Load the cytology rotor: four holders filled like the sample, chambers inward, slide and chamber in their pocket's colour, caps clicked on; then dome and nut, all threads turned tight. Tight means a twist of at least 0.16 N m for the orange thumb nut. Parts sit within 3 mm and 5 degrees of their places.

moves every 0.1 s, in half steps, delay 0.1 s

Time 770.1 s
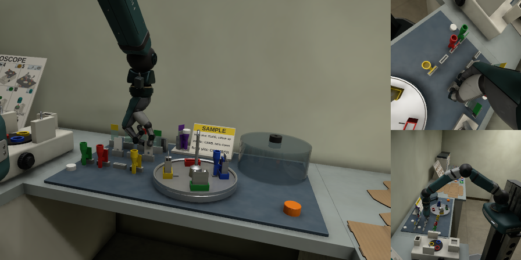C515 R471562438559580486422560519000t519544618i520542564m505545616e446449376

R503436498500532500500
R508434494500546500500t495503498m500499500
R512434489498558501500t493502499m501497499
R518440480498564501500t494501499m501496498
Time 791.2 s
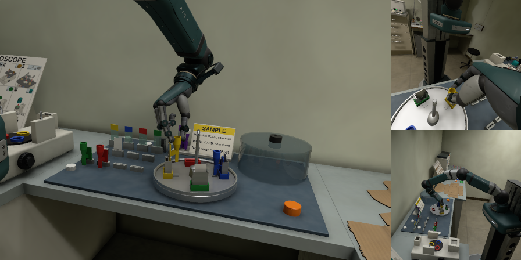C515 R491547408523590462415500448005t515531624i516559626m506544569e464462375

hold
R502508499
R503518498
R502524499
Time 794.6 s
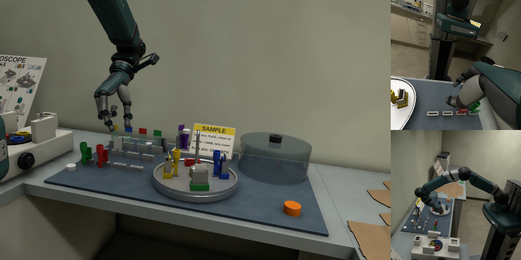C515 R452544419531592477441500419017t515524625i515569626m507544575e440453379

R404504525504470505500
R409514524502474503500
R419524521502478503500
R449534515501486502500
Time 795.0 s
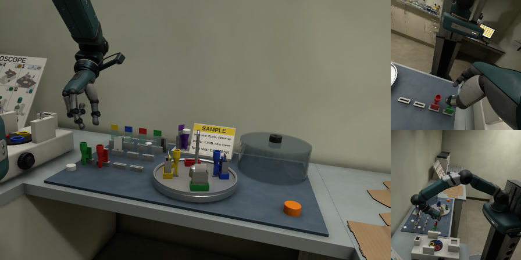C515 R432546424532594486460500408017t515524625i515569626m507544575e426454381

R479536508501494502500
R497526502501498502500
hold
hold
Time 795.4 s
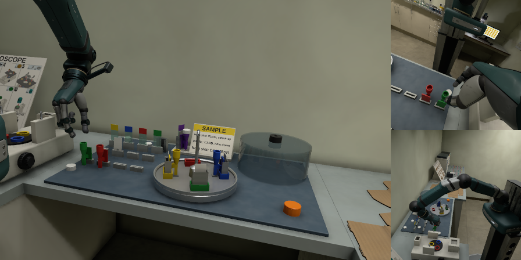C515 R426553426532594488464500407017t515524625i515569626m507544575e422460383

hold
hold
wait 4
R508510497
R514520495
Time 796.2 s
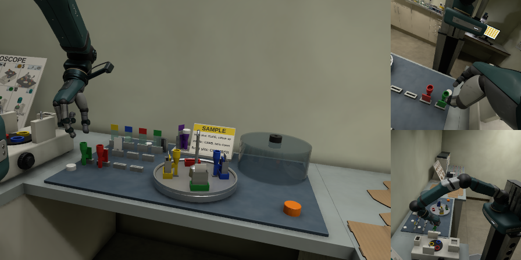C515 R427553426532594488464500407017t515524625i515569626m507544575e422459383

R514526495500502500500
R508528497500502500500
R503524498
R500518500
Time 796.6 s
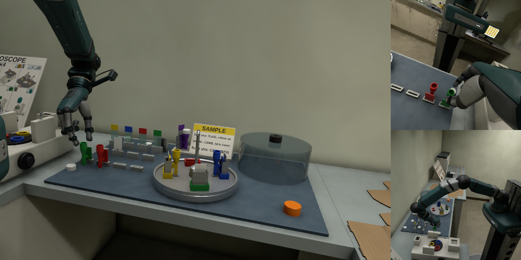C515 R429558425531594487463500407017t515524625i515569626m507544575e423462384

R500510500
hold
R500500500
hold
Rt500506500i500493500
hold
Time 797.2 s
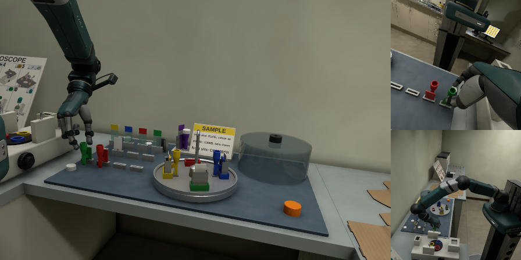C515 R429560425531594488463500407017t515524625i515569626m507544575e423463385

Rt500506500i500493500
Rt500505500i501492500
Rt500504500i501493500
Rt500502500i501496500
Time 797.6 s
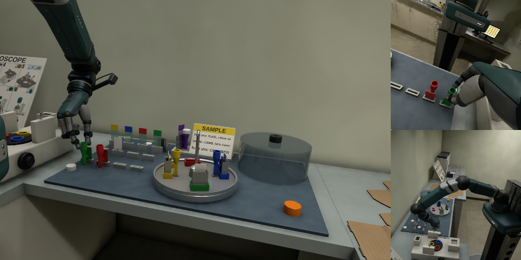C515 R429560425531594488463500407007t515531625i515562626m507544575e423463385

Rt500504499i501494498m500500499
Rt500507498i501492497m500500497
hold
Rt500510497i501491497m500500497
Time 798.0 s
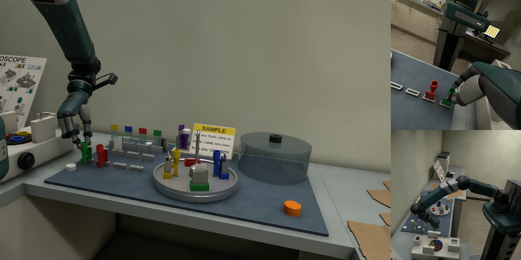C515 R429560425531594488463500407006t515531625i516559626m507544574e423463385

Rt500509498m500500497
Rm500500497
hold
R500496500m500500497
R500482500
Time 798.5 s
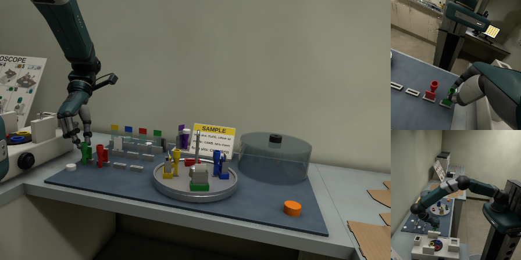C515 R429560425531594488463500407005t515531625i516559626m507544569e423463385

R502462499500502500500
R505440496503504498500m500500497
R510428493506508495500
R521432488515522487500
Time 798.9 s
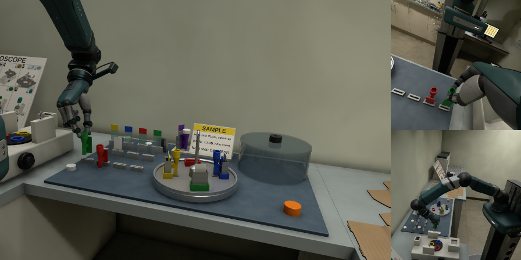C515 R430551425532594489461502408005t514532625i516559626m507544566e424458383

R532446479526536478500
R540466474532544477500
R545480473535548477500
R546492474535552480500t502509498
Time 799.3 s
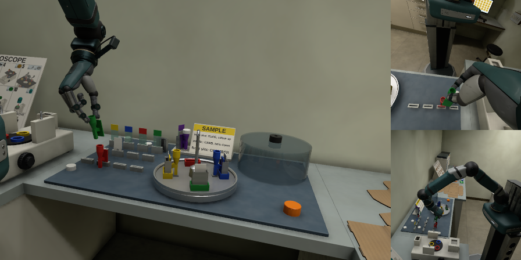C515 R437541420544590497441526424005t514532625i516559626m507544565e427441373

R544500476535554480500
R542502477534554483500
R541500478534554485500
R539500479535554487500
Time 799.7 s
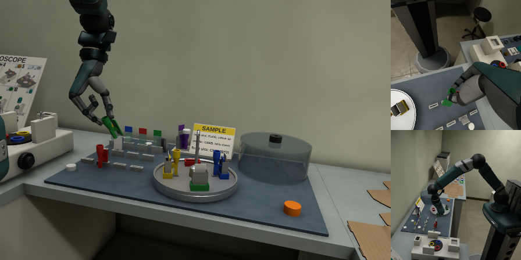C515 R447540415555583499423551462005t515532625i516559626m507544565e432428362

R538500480535554490500
R538500480536554491500
R538500480535556494500
R538500480536556496500
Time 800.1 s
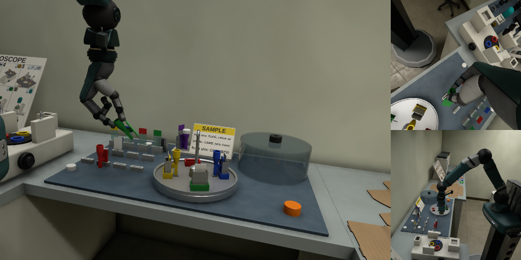C515 R455540411560580497421560510005t515532625i516559626m507544565e435420352

R539498482538554498500
R540498481537554500500
R542500480538554502500
R544500478540554504500
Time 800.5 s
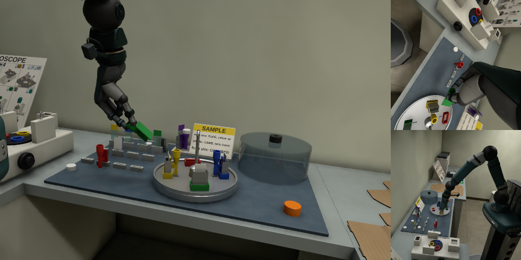C515 R464540407559580494435552556005t515532625i516559626m507544565e437415343

R545498477540552504500
R548498475541550505500
R550500474542550504500
R555504470544550506500t503509498i501492498
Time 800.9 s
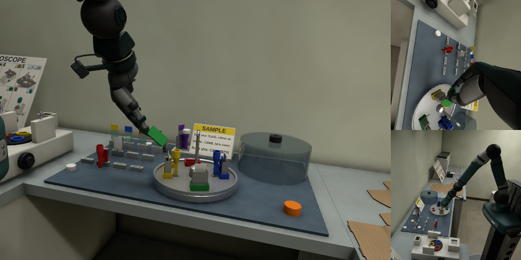C515 R473540402554584496463528588005t515532625i516559626m507544565e439412336

R558512468544548506500
R553530474537540503500
R544544483530530501500
R528552487517516500500
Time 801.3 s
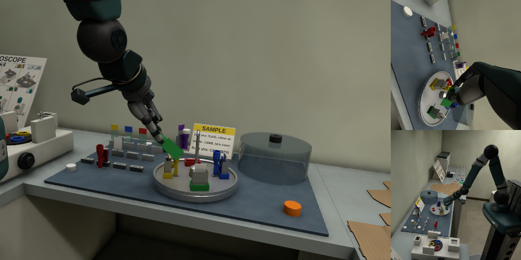C515 R483544397551586504493500600005t517532625i515560626m507544565e445414337

R512548489506506498500
R503530493
hold
Rt500508497i501491497
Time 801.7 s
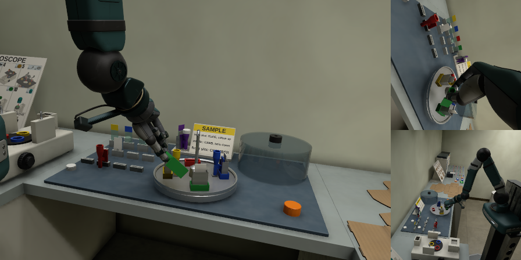C515 R486552395551586506498494600005t517532625i515560626m507544565e452421346

hold
hold
hold
hold
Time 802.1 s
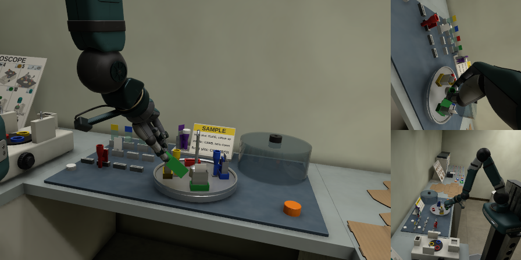C515 R486552395551586506498495600005t516532624i516559626m507544565e453421346

hold
R511506505501506504500t500507498i501493498
R522508506501512509500t501506499i501494499m500500501
R525498504500512507500t501505499i501495499m500500502
R523484501m500500503
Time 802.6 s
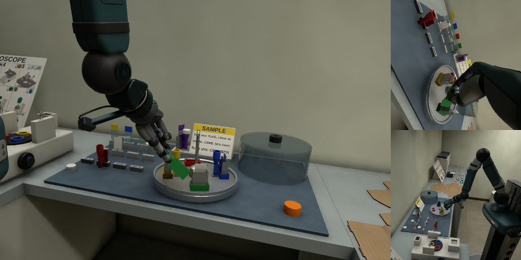C515 R488553396549587504502494600005t516532624i516559626m507544565e454422347

R522478499499502498500t500504499m500500503
R522478499498502497500m500500503
R527480500498502497500i500495499m500499503
R529486499498502497500
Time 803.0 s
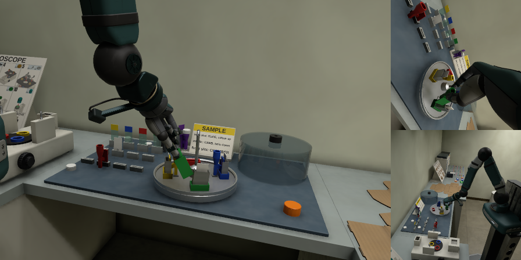C515 R493550396549587502505495600005t516531624i516559626m507544568e453419343

R526488498498502497500t500503500m499500502
R522492499498502497500
R514496499
Rt500504499i501496499m500500501
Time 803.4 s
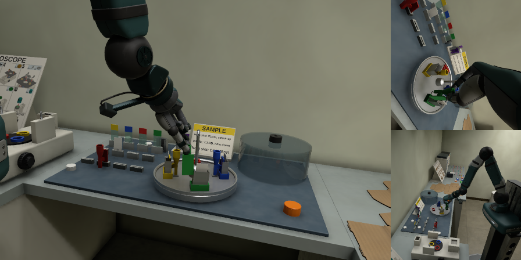C515 R497547396550586500506496600005t516531625i515559627m506543571e454418341

hold
hold
R495494504500500500500t500506498i501495498
R495490506t500507498m500500498
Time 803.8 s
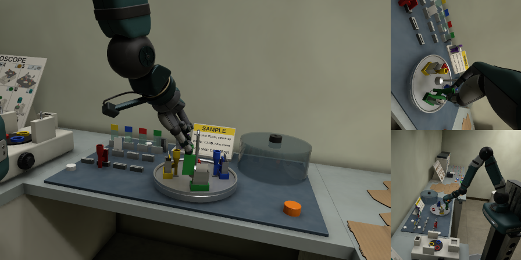C515 R499547396551586500507496600006t516531625i516559627m506544572e454419341

R507486507
R526486508499502498500m500500497
R536490509498502497500
R532492507
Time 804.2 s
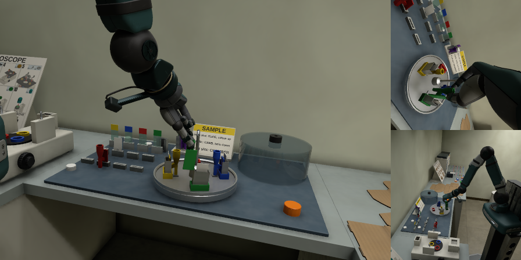C515 R500544397551586499507497600005t516531625i516559626m506544570e453418339

R520496503
R507498500499500498500
R502500499
hold
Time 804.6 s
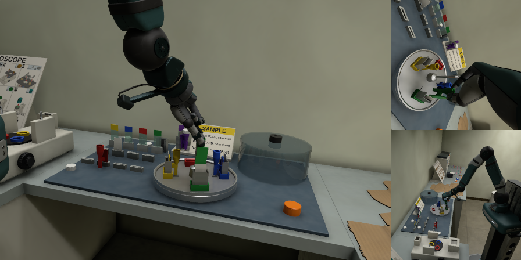C515 R505543398552585498507498600005t515531625i516559626m506544569e455418339

hold
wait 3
R502500496507506503500
R505500494512512503500
R505500494514514505500
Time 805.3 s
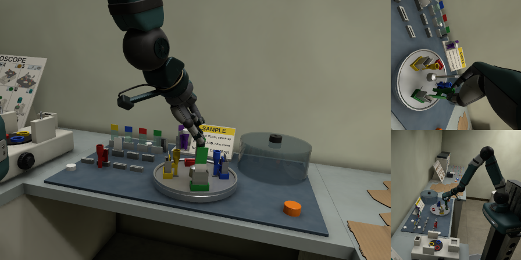C515 R505543398552585499509496600005t515531625i516559626m506544569e455418339

R505502494514512505500
R504508495508508501500
R500512497
R500512500
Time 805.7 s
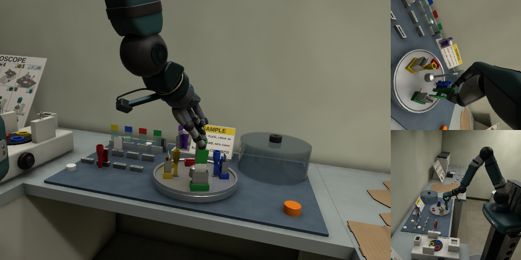C515 R506544397550587502517488598005t515531625i516559626m506544569e456419340

R500510500500500500500t501506499
R500506500
hold
hold
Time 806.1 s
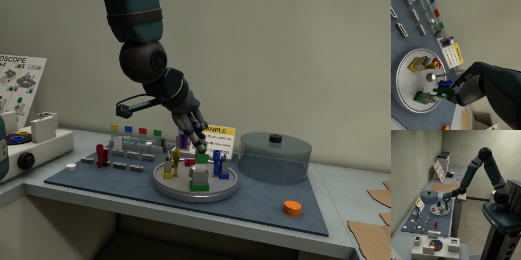C515 R506546397550587502517488598005t516532625i516559626m506544569e458420341

R497508502
R494516505501500502500
R494524505
R495526504
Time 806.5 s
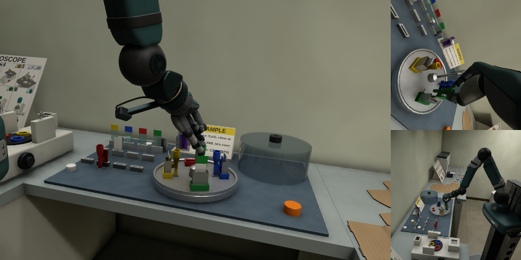C515 R505548397549587502517487598005t516532625i516559626m506544569e458421343

R498522501
R498518501
R498510501
hold
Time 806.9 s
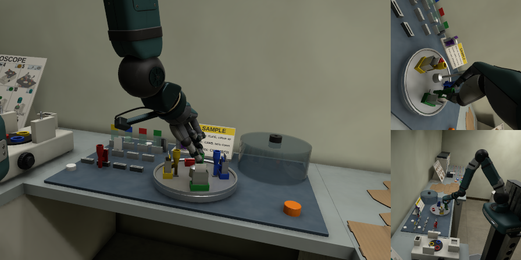C515 R505553397549587503517487598005t516532625i516559626m506544569e461425346

hold
hold
hold
hold
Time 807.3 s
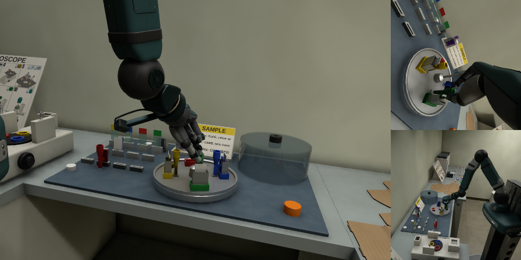C515 R505553397549587503517487598005t516532625i516559626m506544569e461425346

Rt501504499i500495499
Rt500501500i500498500
Rt500499500i500501500
Rt500497500i500503500
